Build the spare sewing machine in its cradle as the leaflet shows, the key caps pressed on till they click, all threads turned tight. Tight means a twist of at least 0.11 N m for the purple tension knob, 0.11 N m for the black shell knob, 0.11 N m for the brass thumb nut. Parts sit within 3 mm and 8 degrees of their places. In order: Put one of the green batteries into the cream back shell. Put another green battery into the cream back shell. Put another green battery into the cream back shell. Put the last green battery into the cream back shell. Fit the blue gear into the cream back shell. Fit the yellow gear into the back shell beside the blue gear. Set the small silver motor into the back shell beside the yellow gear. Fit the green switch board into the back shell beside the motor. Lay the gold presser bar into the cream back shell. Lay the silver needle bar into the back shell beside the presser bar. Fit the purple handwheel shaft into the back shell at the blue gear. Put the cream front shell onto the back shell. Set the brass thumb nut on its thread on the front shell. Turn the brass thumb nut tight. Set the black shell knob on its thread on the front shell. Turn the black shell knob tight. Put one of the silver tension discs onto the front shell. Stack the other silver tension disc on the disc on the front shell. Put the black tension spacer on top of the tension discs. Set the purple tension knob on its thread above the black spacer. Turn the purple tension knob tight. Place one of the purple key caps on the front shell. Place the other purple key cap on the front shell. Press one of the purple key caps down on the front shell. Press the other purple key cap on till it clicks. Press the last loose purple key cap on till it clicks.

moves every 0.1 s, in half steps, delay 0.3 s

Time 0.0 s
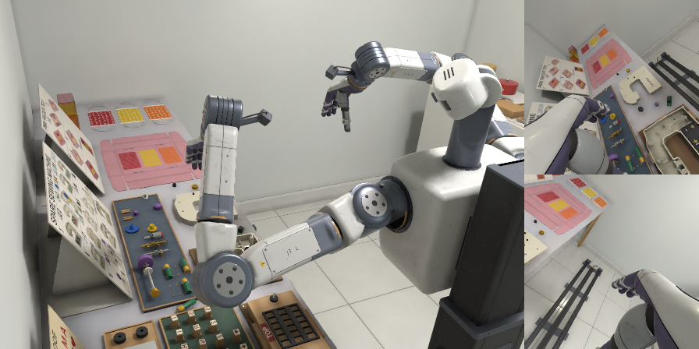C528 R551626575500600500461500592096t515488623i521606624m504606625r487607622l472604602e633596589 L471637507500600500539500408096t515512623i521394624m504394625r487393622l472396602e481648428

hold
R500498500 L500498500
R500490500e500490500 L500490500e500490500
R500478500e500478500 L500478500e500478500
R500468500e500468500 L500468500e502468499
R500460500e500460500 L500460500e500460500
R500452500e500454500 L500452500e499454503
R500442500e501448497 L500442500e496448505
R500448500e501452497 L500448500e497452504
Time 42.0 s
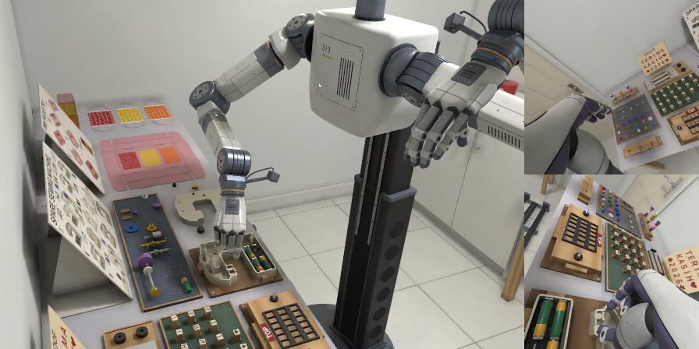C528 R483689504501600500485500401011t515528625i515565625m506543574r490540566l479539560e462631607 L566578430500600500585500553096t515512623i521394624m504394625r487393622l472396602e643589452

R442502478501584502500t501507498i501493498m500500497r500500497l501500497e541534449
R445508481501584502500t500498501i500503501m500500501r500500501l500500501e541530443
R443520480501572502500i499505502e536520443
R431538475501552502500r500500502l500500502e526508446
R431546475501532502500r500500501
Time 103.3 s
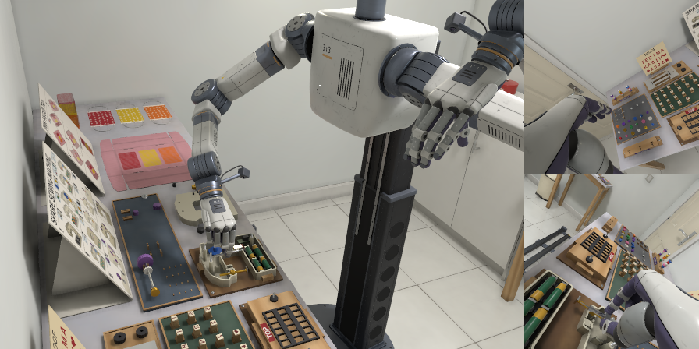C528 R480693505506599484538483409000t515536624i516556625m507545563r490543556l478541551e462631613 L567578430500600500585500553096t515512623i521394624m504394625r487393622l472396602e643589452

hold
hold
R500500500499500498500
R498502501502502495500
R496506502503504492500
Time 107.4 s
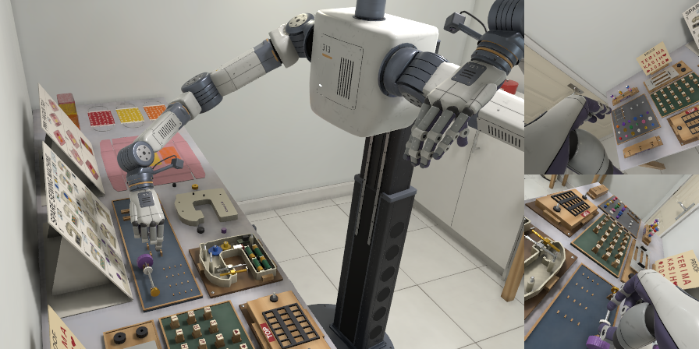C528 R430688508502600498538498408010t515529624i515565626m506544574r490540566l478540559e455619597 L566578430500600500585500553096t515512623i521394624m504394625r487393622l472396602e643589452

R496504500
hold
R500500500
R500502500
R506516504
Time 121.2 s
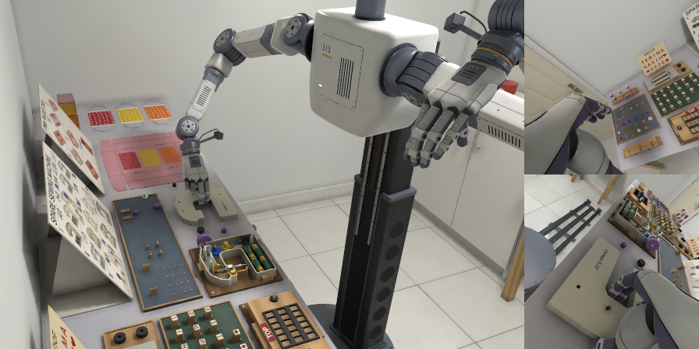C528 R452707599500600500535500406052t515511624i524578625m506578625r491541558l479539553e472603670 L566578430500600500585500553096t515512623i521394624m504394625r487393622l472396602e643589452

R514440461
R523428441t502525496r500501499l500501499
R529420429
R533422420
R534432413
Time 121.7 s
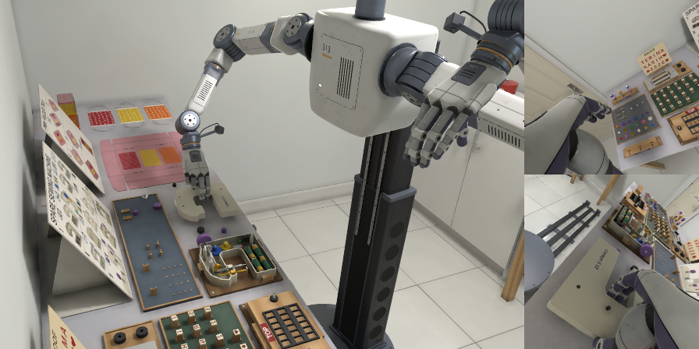C528 R454698594500600501535501406052t515511624i524578625m506578625r490542556l479540552e472598672 L566578430500600500585500553096t515512623i521394624m504394625r487393622l472396602e643589452

R537450402499498498500
R541472396e464538447
R543488390499498498500e460548431
R543496388e462554423
R543500390498498501500e468556415
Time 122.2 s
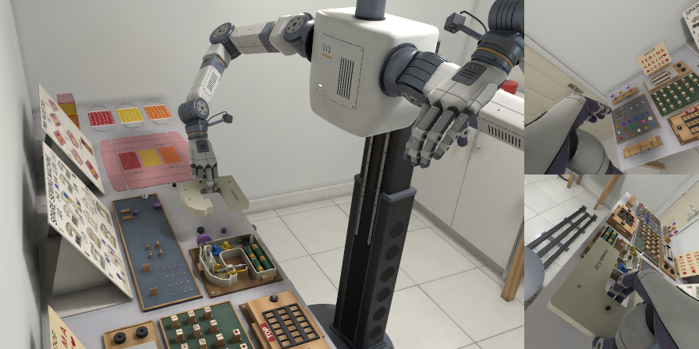C528 R463682573500600501536501407052t515511624i524578625m506578625r490543556l478541551e466601665 L567578430500600500585500553096t515512623i521394624m504394625r487393622l472396602e643589452

R543502390498498501500e471554409
R541506396
R537518407
R531526425500498500500
R521528449
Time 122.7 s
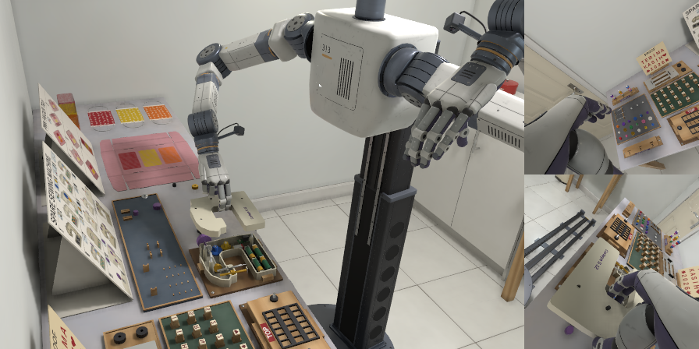C528 R473681545500600500537501407052t515511624i524578625m506578625r490543556l478541551e458615643 L567578430500600500585500553096t515512623i521394624m504394625r487393622l472396602e643589452

R510524472
R504524491
R502522499
R500522500
R500516500
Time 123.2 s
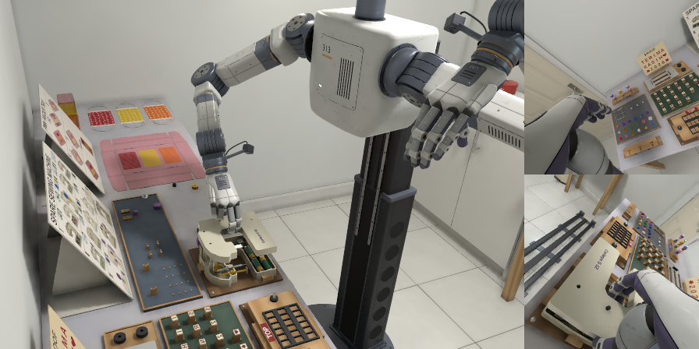C528 R479687531500600501538501408052t516511624i524578625m506578625r490543556l478541551e458623631 L566578430500600500585500553096t515512623i521394624m504394625r487393622l472396602e643589452

hold
hold
hold
R500500500
R501504497
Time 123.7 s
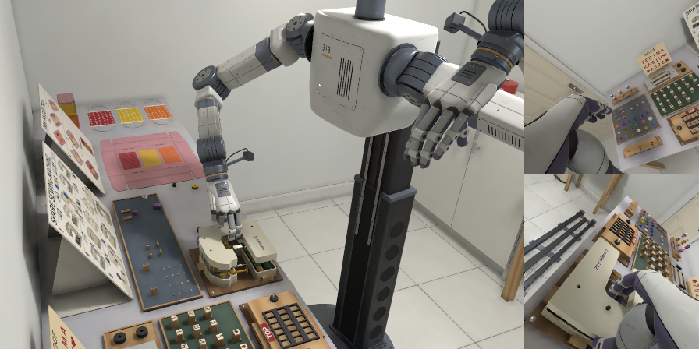C528 R479691531500600501538501408052t516511624i524578625m506578625r490543556l478541551e459624631 L566578430500600500585500553096t515512623i521394624m504394625r487393622l472396602e643589452

R503506496497500499500
R501506497
R500504500
R500504500
R500506500
R499506498
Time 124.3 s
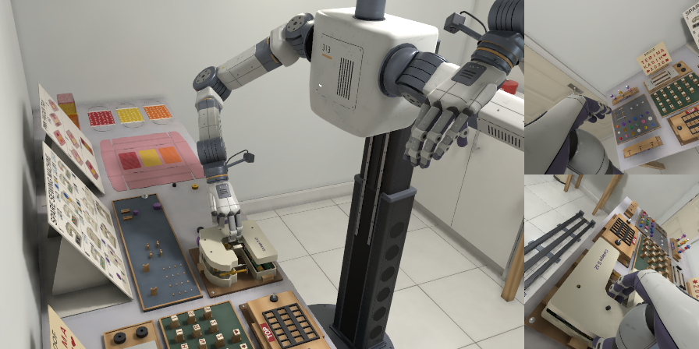C528 R479692531500600500538500408052t516511624i524578625m506578625r490543556l478541551e460625631 L566578430500600500585500553096t515512623i521394624m504394625r487393622l472396602e643589452

R502506499
R503506501t503525496l500501500
R501506502
R498506501
R498506501
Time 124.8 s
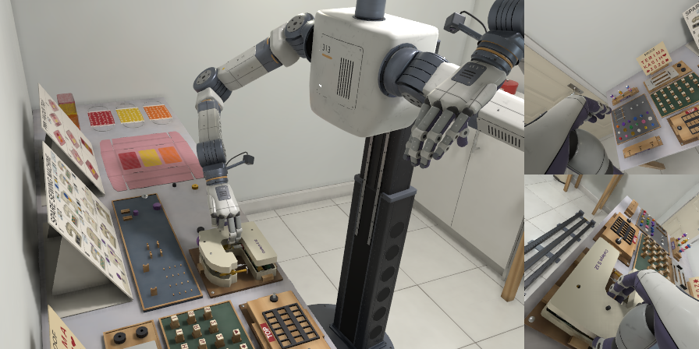C528 R479694530500600500538500408052t516511624i524578625m506578625r490543556l478541551e460625631 L566578430500600500585500553096t515512623i521394624m504394625r487393622l472396602e643589452

R500506500
R501506497
R502506499
R501506502
R499506503
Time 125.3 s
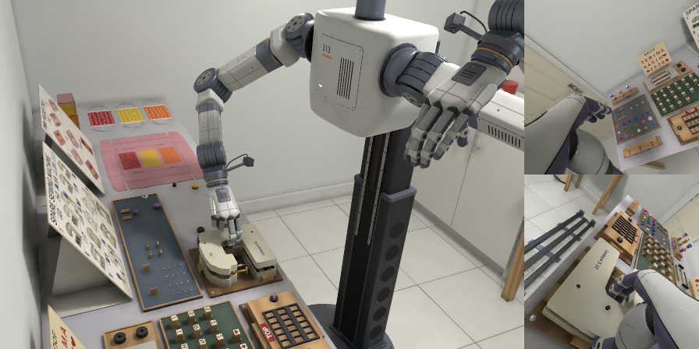C528 R479696531500600500538500408052t517511624i524578625m506578625r490543556l478542551e460626630 L566578430500600500585500553096t515512623i521394624m504394625r487393622l472396602e643589452

R499506503
R500506500
R499506498
R500508500t501525496m500488497
R500508500
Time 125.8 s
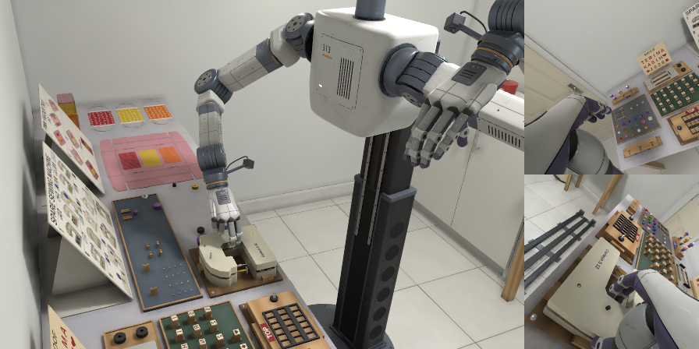C528 R479697531500600500538500408052t517511624i524578625m506578625r490543556l478542551e461626630 L566578430500600500585500553096t515512623i521394624m504394625r487393622l472396602e643589452

R500508500
R500506500
R500504500
hold
hold
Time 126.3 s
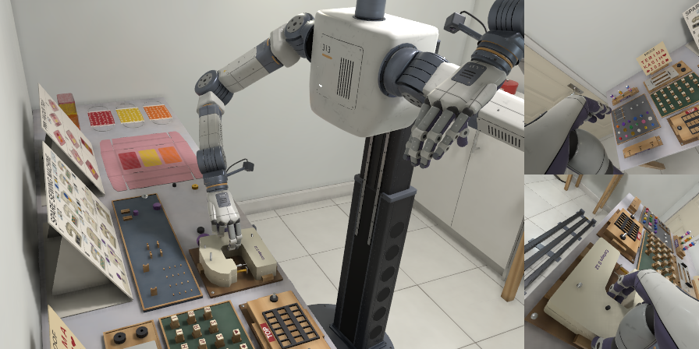C528 R479699531500600500538500408052t517511624i524578625m507578625r490543556l478542551e461627630 L567578430500600500585500553096t515512623i521394624m504394625r487393622l472396602e643589452

R500500500
hold
hold
hold
R500500500
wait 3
Rt500517498i499491499m499492498
R500502500t500505500i500497500m500498500
R500504500t500499500i500501500m500501500
Rt500497500i500503500m500503500
R500504500502500499500t500495500i500507500m500507500r500500501
Rt499493500i500510500m500510500r500499502l500500503
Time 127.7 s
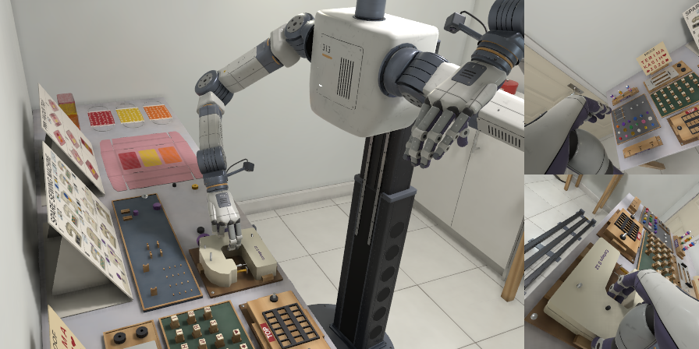C528 R479699530500600499538499408055t516509624i524579625m506579625r490543556l478542551e461627630 L567578430500600500585500553096t515512623i521394624m504394625r487393622l472396602e643589452

Rt499497500i500507500m500507500r500498506l501498505
Rt499500500m500503500r500499504l501497504
Rl501498504
R500498500r500498503l500500503
R500494500t500501500r500498504
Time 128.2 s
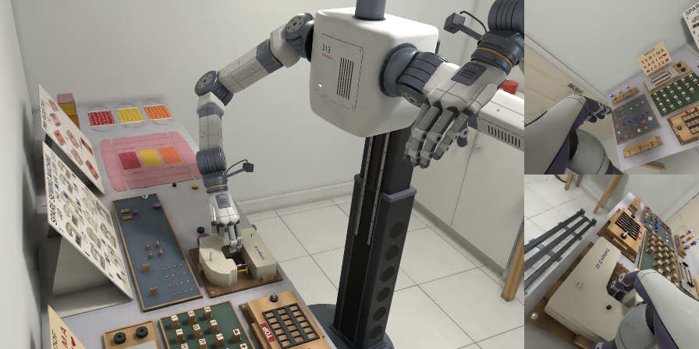C528 R479700531500600500538500408070t515504624i524589625m506589625r490541561l479540555e461627630 L566578430500600500585500553096t515512623i521394624m504394625r487393622l472396602e643589452

R500484500l500500502
R500476500r500500502
R498474501r500501501
R500476500r500501501
R500486500
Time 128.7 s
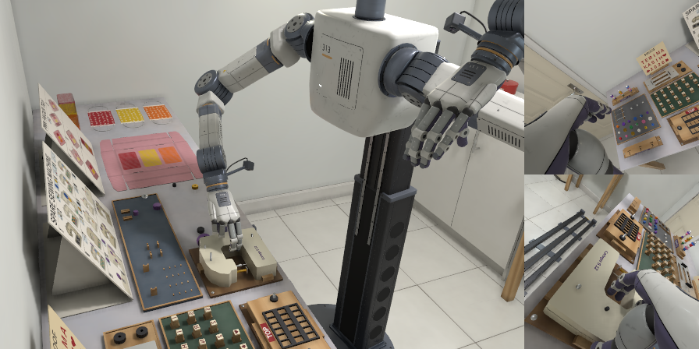C528 R479697530500600500538500408069t515505624i524589625m506589625r490539565l478539559e461626630 L566578430500600500585500553096t515512623i521394624m504394625r487393622l472396602e643589452

hold
Ri500499500
hold
Rt500501500m500499500
R498488505t500512500i500488500m500488500
R497472511500496500500
R486460534500492500500t500511500i500488500m500488500
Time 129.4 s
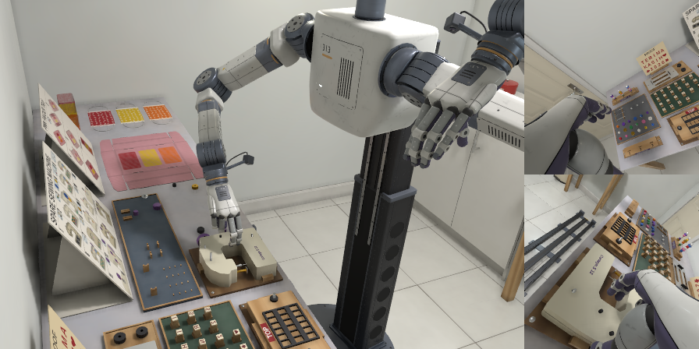C528 R479694531500600500538500408068t515505624i524588625m506589625r490540566l478539559e460625631 L567578430500600500585500553096t515512623i521394624m504394625r487393622l472396602e643589452

R476456562500486500500t500510500i500490500m500489500
R464466588500474500500t500509500i500495500m500495500
R459480600500458500500t500503500i500495500m500495500
R457492605500450500500i499499500m500499500
R456498608500450500500t500505499i499496499m500495499
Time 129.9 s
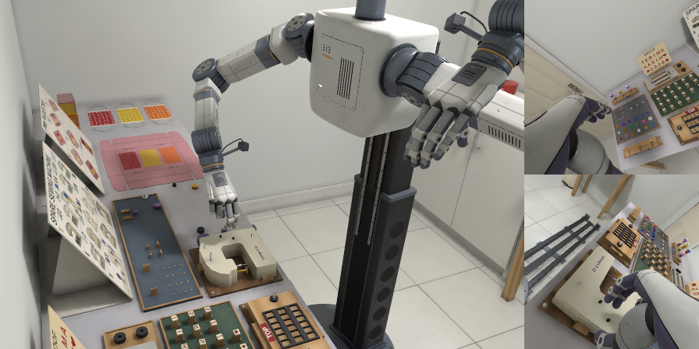C528 R475685542500600500548500412034t515522625i524571625m506571625r490540566l478539559e458617641 L567578430500600500585500553096t515512623i521394624m504394625r487393622l472396602e643589452

R455500609500454500500t500501500i500499500m500499500
R454502611502454499500t500507499i500496500m500496499r500500499
R455502613502454499500t499499500i500501500m500501500r500500501
R455502613502454499500i500501500r500500501
R455502613502452499500e507470528
